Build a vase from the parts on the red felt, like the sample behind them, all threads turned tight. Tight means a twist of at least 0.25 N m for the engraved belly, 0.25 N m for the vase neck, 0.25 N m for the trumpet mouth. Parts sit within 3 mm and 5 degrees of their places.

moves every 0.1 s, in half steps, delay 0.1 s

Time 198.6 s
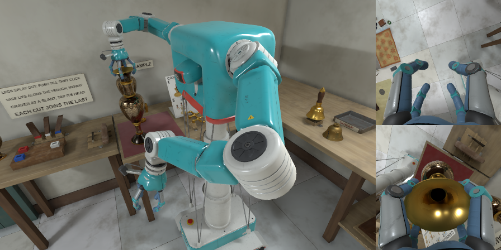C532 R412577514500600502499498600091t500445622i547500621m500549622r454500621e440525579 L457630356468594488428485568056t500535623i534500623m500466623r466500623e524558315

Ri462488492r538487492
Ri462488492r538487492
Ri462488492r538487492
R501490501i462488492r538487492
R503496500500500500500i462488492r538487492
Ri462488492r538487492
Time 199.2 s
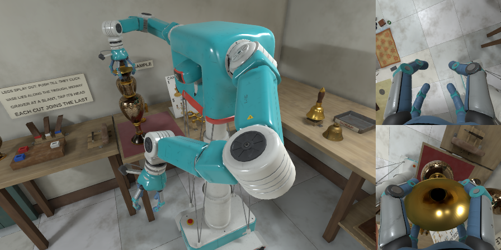C532 R412576514501600503505497600090t500445622i547500621m500549622r454500621e440525579 L457630356468594488428485568056t500535623i534500623m500466623r466500623e524558315

Ri461488492r538487492
Ri461488492r538487492
Ri461488492r538487492
Ri461488492r538487492
Ri461488492r538487492
Ri461488492r538487492
R501498501t500520500i468493495m500476498r532493495
Rt500507501i489497501m500491501r511497501
Rt500499500i500500501m500500501r500500501
Rt500499500i501500500m500501500r499500500
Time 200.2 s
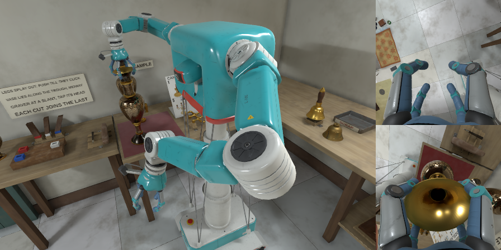C532 R412577514501600503505497600094t500443622i549500622m500551622r451500622e440525579 L457630356468594488428485568056t500535623i534500623m500466623r466500623e524558315

Rt500499500i501500500m500501500r499500500
Rt500498500i501500500m500502500r499500500
Rt500490501i513500501m500511501r487500501
Rt500488500i520500500m500518500r480500500
R501496499t500490500i517500500m500514500r482500500
Rt500499500i506500500m500505500r493500500
Rt500503501i499500501r501500501
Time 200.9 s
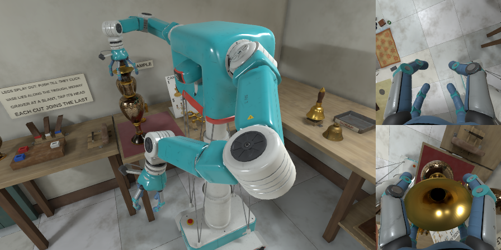C532 R412576514501600503505497600126t500429622i569500622m500568623r431500622e440525579 L457630356468594488428485568056t500535623i534500623m500466623r466500623e524558315

R501498501t500504501
hold
R501494501499494501500i499500500m500499500
R501490501497484500500r501500500
R501492501499464499500
R501496501500442500500
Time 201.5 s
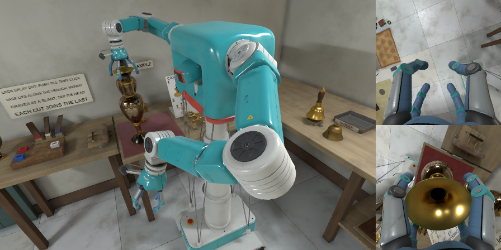C532 R412576514500600502500498600122t500432623i567500623m500567623r432500623e441525579 L457630356468594488428485568056t500535623i534500623m500466623r466500623e524558315

R500496500500416500500
R500494500501398499500
R501494501500390497500
R501494501500386497500
R501494501501386499500
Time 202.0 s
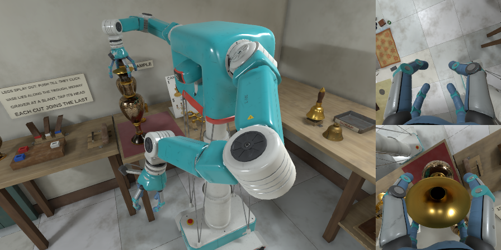C532 R412575514500600502429499570121t500433623i567500623m500567623r433500623e441526580 L457630356468594488428485568056t500535623i534500623m500466623r466500623e524558315

R503492500500386500500
R503492500499386499500
R501492501500386497500
R501492501501386499500
R501492501500386500500e503494500
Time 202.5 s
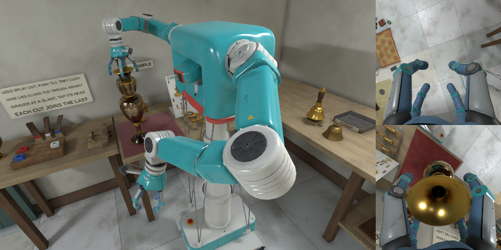C532 R412574514500600501404500473121t500433623i567500623m500567623r433500623e441527580 L457630356468594488428485568056t500535623i534500623m500466623r466500623e524558315

R501492501500386500500
R503492500500386500500
R503494500501386499500
R501494501500386500500
R501494501500386500500
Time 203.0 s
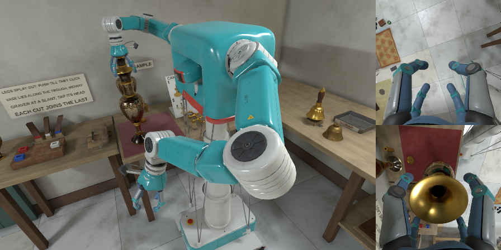C532 R412572514500600500477500403121t500433623i567500623m500567623r433500623e441527580 L457630356468594488428485568056t500535623i534500623m500466623r466500623e524558315

R501494501500386500500
R501494501500388500500
R501496501501388501500
R501496501501386501500
R500496500501386501500
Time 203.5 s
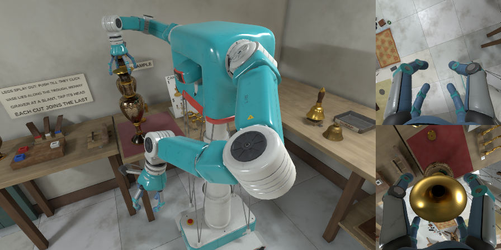C532 R412571514500600500573500432121t500433623i567500623m500567623r433500623e441528580 L457630356468594488428485568056t500535623i534500623m500466623r466500623e524558315

R501498499501386499500
R503498500501386499500e499500499
R501498501500386500500
R501496501500388500500
R501498501501386501500
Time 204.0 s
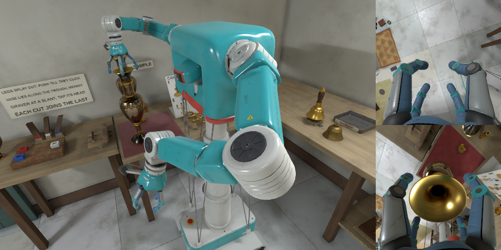C532 R412571514500600500595500531121t500433623i567500623m500567623r433500623e440529580 L457630356468594488428485568056t500535623i534500623m500466623r466500623e524558315

R501498501501394501500
R503498500500432500500
hold
hold
hold
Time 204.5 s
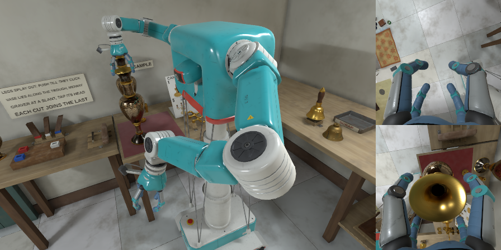C532 R412571514500600500551500586121t500433623i567500623m500567623r433500623e440531580 L457630356468594488428485568056t500535623i534500623m500466623r466500623e524558315

R500500500500508500500t500508500i491500500m500491500r509500500
R500500500500518500500t500508501i494500502m500494502r506500502
R501498499500538500500t500516502i475500502m500475502r525500502
R503498500500560500500t500500499i496500500m500496500r504500500
R501498501500584500500t500497500i500500499m500500499r500500499
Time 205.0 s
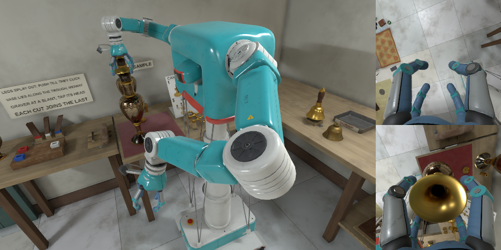C532 R412572514500600500563500577105t500440624i559500625m500559625r441500625e439531580 L457630356468594488428485568056t500535623i534500623m500466623r466500623e524558315

R501498501499602501500t500514501i476500500m500477500r523500500
R501496501499612501500t500532499i453500493m500454493r547500493
R501496501500614500500t500540495i443500485m500443485r558500485
R500496500499614499500t500537496i446500487m500447487r555500487
R500494500497614500500t500534497i450500489m500450489r551500489
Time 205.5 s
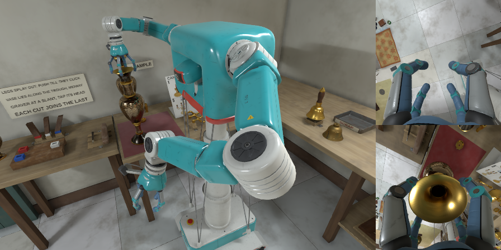C532 R412572514500600500600500496101t500442624i556500624m500556624r443500624e440530580 L457630356468594488428485568056t500535623i534500623m500466623r466500623e524558315

R501494501499612499500t500531497i454500491m500454491r547500491
R501494501499612499500t500527499i459500494m500459494r542500494
R500494500497612500500t500523500i464500497m500465497r537500497
R501494501497614500500t500520500i469500498m500469498r532500498
R501494501497614500500t500517501i472500499m500472499r529500499e506488503
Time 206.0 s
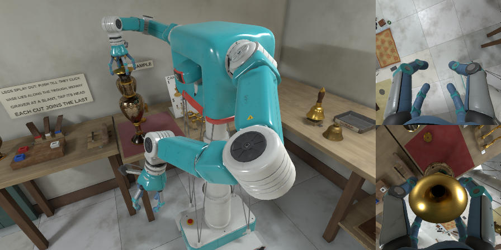C532 R412572514500600500546500411101t500441624i556500624m500556624r443500624e440528580 L457630356468594488428485568056t500535623i534500623m500466623r466500623e524558315

R501496501499614501500t500516501i474500499m500474499r527500499
R501496501499614501500
R501496501499614501500
R501496501499614501500t500517501i473500499r528500499
R503496503499614501500t500518501i472500499m500472499r529500499
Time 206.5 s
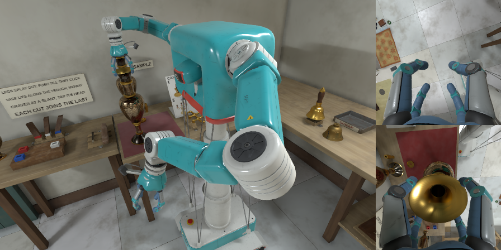C532 R412572514500600501446501416102t500441624i557500624m500556624r442500624e440527580 L457630356468594488428485568056t500535623i534500623m500466623r466500623e524558315

R503494503497614503500
R503494503499612501500i470500499m500471499r530500499
R503496503499614501500
R503496500500614503500t500519500m500470498r531500498
R504496501500612503500i469500498e506490503
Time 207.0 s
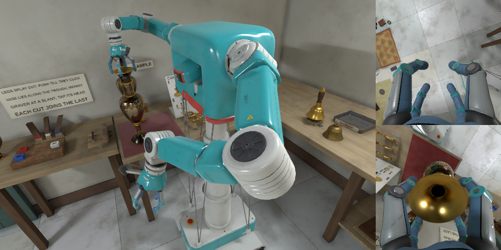C532 R412572514501600500400501506102t500441624i557500624m500556624r443500624e441526580 L457630356468594488428485568056t500535623i534500623m500466623r466500623e524558315

R504494501499612501500t500520500
R503494500499614501500
R503494500501614501500t500519501
R503494500501614501500
R503494500500606500500
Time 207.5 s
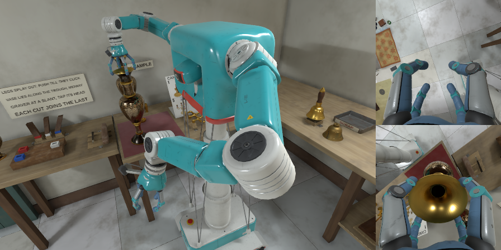C532 R412572514501600500456500590102t500441624i557500624m500556624r443500624e442524580 L457630356468594488428485568056t500535623i534500623m500466623r466500623e524558315

R503494500499568501500
R503494500501524501500
hold
hold
hold
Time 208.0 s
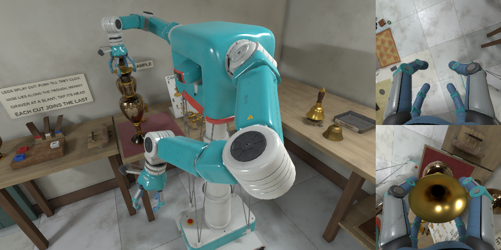C532 R412572514501600500505500600102t500441624i557500624m500556624r443500624e442524580 L457630356468594488428485568056t500535623i534500623m500466623r466500623e524558315

hold
hold
R504492498
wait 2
R504492501501494501500t500515501i476500500m500477500r524500500
R504492501501484501500t500505501i492500501m500492501r508500501
R503492500500464500500t500499500i501500500m500501500r499500500
R504492498500442500500t500498500i502500500m500502500r498500500
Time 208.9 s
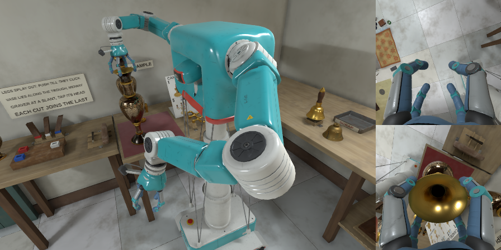C532 R412572514500600500496500600104t500440624i558500624m500557624r442500624e442524580 L457630356468594488428485568056t500535623i534500623m500466623r466500623e524558315

R504492498501418501500t500497500i502500500m500503500r497500500
R503494500501398501500t500496500i503500501m500503501r496500501e500498500
R503498500503388500500t500495500i505500500m500506500r494500500
R501498501503386500500t500497499i506500499m500506499r496500499
R501498501501386499500i503500499m500503499
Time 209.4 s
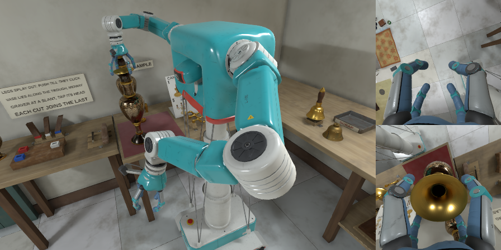C532 R413572514500600500422500563116t500434624i564500624m500564625r436500624e442524580 L457630356468594488428485568056t500535623i534500623m500466623r466500623e524558315

R501498501500386500500i501500499m500501499r499500499
R501498501500388500500
R501496501500388500500
R501496501501386501500
R501498501501388501500
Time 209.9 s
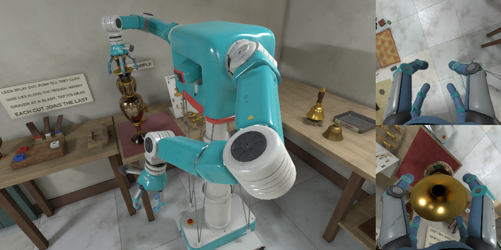C532 R413571514500600500407500463119t500434623i566500623m500566623r434500623e441525580 L457630356468594488428485568056t500535623i534500623m500466623r466500623e524558315

R501498499501388499500e497498497
R501498499501388499500
R501496501500386500500
R501498501500386500500
R501496501501388501500
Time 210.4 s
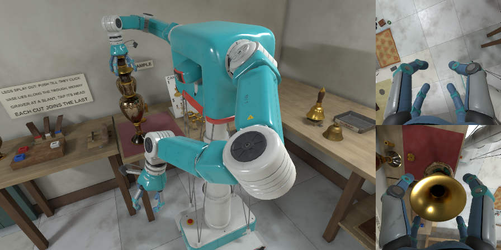C532 R413571514500600500486500401119t500434623i566500623m500566623r434500623e441526580 L457630356468594488428485568056t500535623i534500623m500466623r466500623e524558315

R503496500501386501500
R503498500500386500500
R500498500500386500500
R501498501501386501500
R501498501501386501500
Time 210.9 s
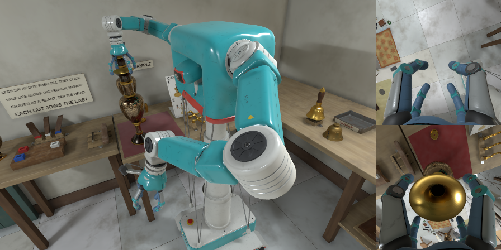C532 R413571514500600500579500439119t500434623i566500623m500566623r434500623e441528580 L457630356468594488428485568056t500535623i534500623m500466623r466500623e524558315

R501498501503388500500
R500496500500386500500
R500496500500386500500
R501498501500388500500
R503498500501386501500
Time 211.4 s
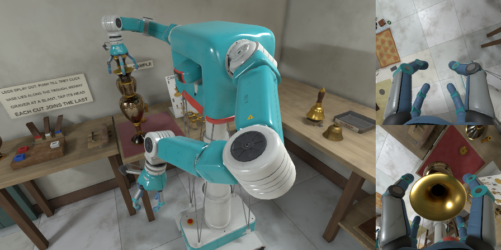C532 R412571514500600500593500538119t500434623i566500623m500566623r434500623e440530580 L457630356468594488428485568056t500535623i534500623m500466623r466500623e524558315

R503498500501394501500e499502499
R503498500501434499500
hold
R501498501500496500500
hold
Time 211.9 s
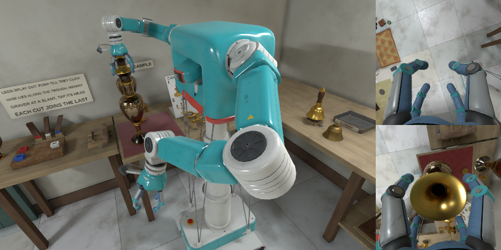C532 R413571514501600500554500584119t500434623i566500623m500566623r434500623e439532580 L457630356468594488428485568056t500535623i534500623m500466623r466500623e524558315

hold
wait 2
R500500500
hold
R501500501
hold
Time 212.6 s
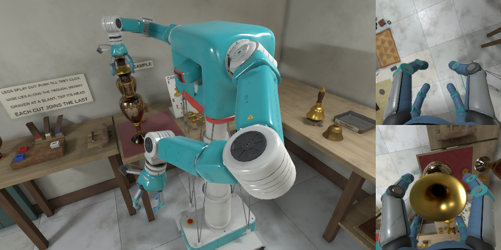C532 R412572514500600500553500584119t500434623i566500623m500566623r434500623e439532580 L457630356468594488428485568056t500535623i534500623m500466623r466500623e524558315

hold
hold
R500498500500508500500t500506500i495500500m500496500r504500500
R500500500500518500500
R500500500500538500500i495500500m500496500r504500500
R500498500499560501500i496500500m500496500r504500500
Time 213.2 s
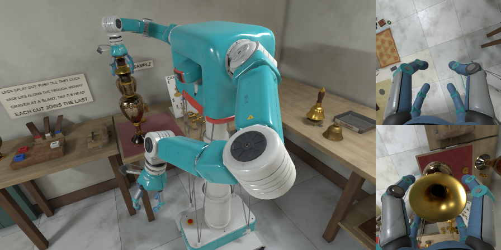C532 R412572514500600500559500581111t500438623i562500623m500563624r437500623e439532580 L457630356468594488428485568056t500535623i534500623m500466623r466500623e524558315

R500498500499584501500t500497500i496500500m500496500r504500500
R503498500500602500500m500496500r504500500
R503498500500610500500t500506501i489500501m500490501r511500501
R501496501499612501500t500524500i466500498m500467498r534500498
R501496501499614501500t500539496i446500488m500447489r553500489
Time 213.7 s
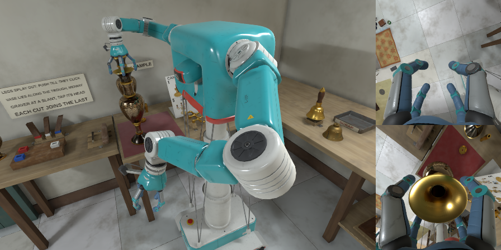C532 R412572514500600500599500515108t500438623i559500623m500559623r441500623e440531580 L457630356468594488428485568056t500535623i534500623m500466623r466500623e524558315

R501496501499614499500t500538495i445500486m500446486r555500486
R500496500499612499500t500533497i451500489m500451490r550500490
R500494500499614501500t500529498i456500492m500457493r544500493
R501494501499614501500t500524499i463500495m500464496r537500496
R501494501497612500500t500518501i471500499m500472499r529500499
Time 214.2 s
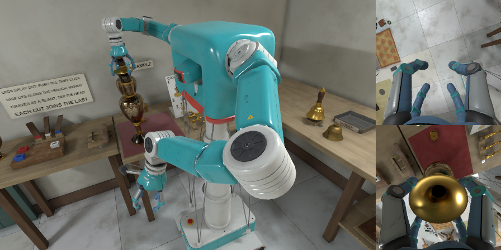C532 R412573514500600501562501422101t500442624i557500623m500556624r443500623e440529580 L457630356468594488428485568056t500535623i534500623m500466623r466500623e524558315

R501494501497612500500t500513501i477500500m500479500r523500500e507486504
R501496501497612500500t500510501i482500501m500483501r518500501
R501496501497614500500t500509501i484500501m500485501r516500501
R501496501499612501500t500510501i483500501m500484501r517500501
R501496501499612501500t500513501i478500500m500479500r523500500
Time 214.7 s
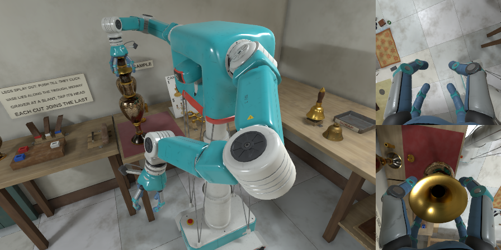C532 R412573514501600501463501407103t500441624i558500624m500557624r442500624e441527580 L457630356468594488428485568056t500535623i534500623m500466623r466500623e524558315

R501496501499612501500t500516500i473501499m500474499r527501499
R501496501499614501500t500518501i471501499m500472499r529501499
R501496501499612501500r529501499
R501496501500614503500r528501499
R503496500500612503500
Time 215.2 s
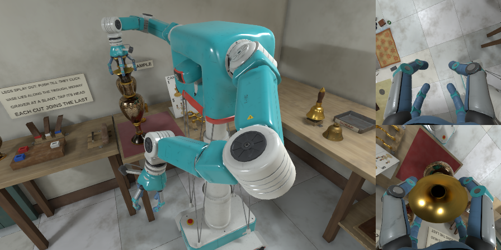C532 R412573514501600500401501485102t500441624i557500624m500557624r442500624e441526580 L457630356468594488428485568056t500535623i534500623m500466623r466500623e524558315

R503496500500614503500
R503496500499614501500
R503496500499612501500t500517501i472501499m500474499r527501499
R503496500500612503500
R503496500501612501500i473501499r527501499
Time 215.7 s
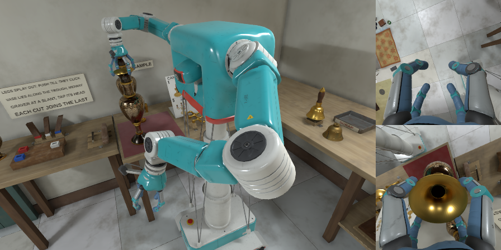C532 R412573514501600499438501579102t500441624i557500624m500557624r442500624e441525580 L457630356468594488428485568056t500535623i534500623m500466623r466500623e524558315

R503496500501604501500e503488500
R503494500501566501500t500516500i473501499r526501499
R503494500501524501500
Ri474501499m499475499r526501499
Ri474501499r526501499
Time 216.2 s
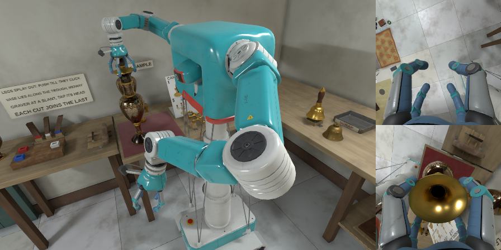C532 R412573514501600500505500600102t500441624i557500624m500557624r442500624e442523580 L457630356468594488428485568056t500535623i534500623m500466623r466500623e524558315

Rt500515501i475501499m499476500r525501500
Ri475501500m499477500r524501500
Ri476501500r523501500
R503492500i476501500r524501500
Ri475501500r524501500
Ri475502499r524502500
Ri474502499m499476500r525502500
Rt500516501i474502499r525502500
R503492500500496500500t500508501i487501501m500488501r513501501
R503492500500492500500t500499500i500500501m500499500r501500500
R503492500501476501500t500498500i502500500m500501500r499500500
R503494500501454501500t500497500i502500500m500502500r498500500
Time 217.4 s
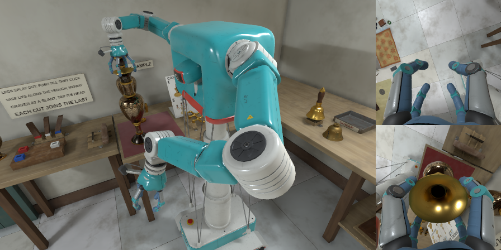C532 R412573514501600499502501600104t500440624i559500624m500558624r441500624e442523580 L457630356468594488428485568056t500535623i534500623m500466623r466500623e524558315

R503496500501428501500t500497500i503500500m500503500r497500500
R503500500501406499500t500493500i507500500m500508500r492500500
R503502500501392499500t500490500i512500500m500514499r489500500
R500504500500388500500i509500499m500511499
R501504501501386501500m500505499r495500499
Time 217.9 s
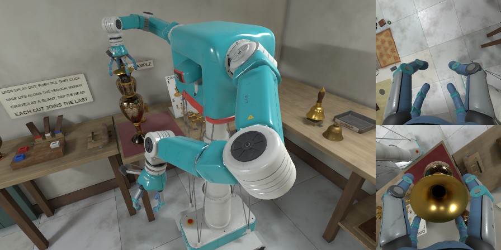C532 R412573514500600500437500577123t500432624i568500624m500568624r433500624e442524580 L457630356468594488428485568056t500535623i534500623m500466623r466500623e524558315

R501504501501386501500r498500500
R501504501501388499500
R501504501501388499500
R501504501500386500500
R501504499500386500500
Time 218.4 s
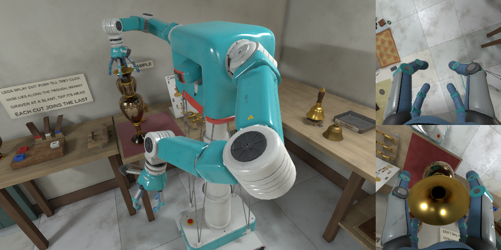C532 R412574514500600500401500484126t500427624i572500623m500573623r427500623e441526580 L457630356468594488428485568056t500535623i534500623m500466623r466500623e524558315

R503504500501388501500
R500504500501388501500
R501504501501388499500e500498500
R501502501501388499500
R501500501500388500500
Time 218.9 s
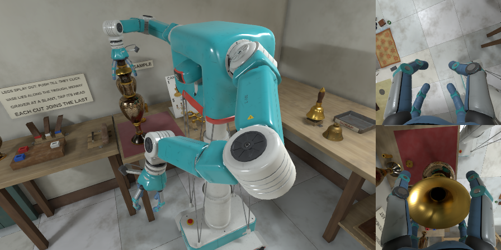C532 R412576514500600500465500406126t500427624i572500623m500573623r427500623e441528580 L457630356468594488428485568056t500535623i534500623m500466623r466500623e524558315

R503502500500388500500
R501500501501388501500
R500500500501386501500
R501498499500388500500
R503498500500388500500
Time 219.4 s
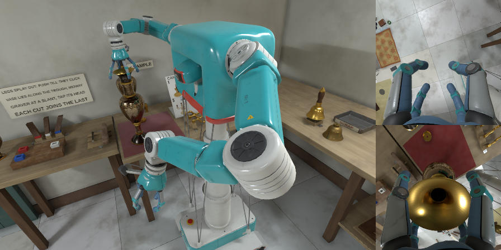C532 R412577514500600500563500423126t500427624i572500623m500573623r427500623e441529580 L457630356468594488428485568056t500535623i534500623m500466623r466500623e524558315

R501498501501388501500
R501498501501386501500
R501498501501388499500
R501496501501388499500
R501496501500412500500
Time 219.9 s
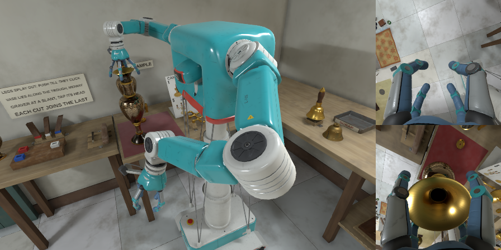C532 R412577514500600500599500516126t500427624i572500623m500573623r427500623e440531581 L457630356468594488428485568056t500535623i534500623m500466623r466500623e524558315

R501498499500456500500
hold
hold
hold
hold
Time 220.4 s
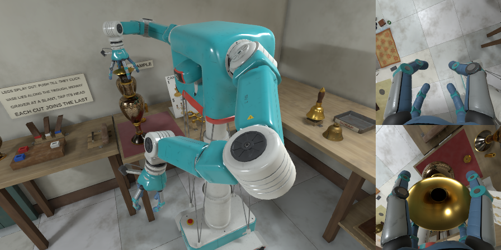C532 R412577514500600500584500554126t500427624i572500623m500573623r427500623e440532580 L457630356468594488428485568056t500535623i534500623m500466623r466500623e524558315

R501498501
R500500503
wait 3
Rt500508499i491500500m500491500r509500499
Rt500512499i487500500m500487500r512500499
Rt500511499i488500500m500488500r510500499
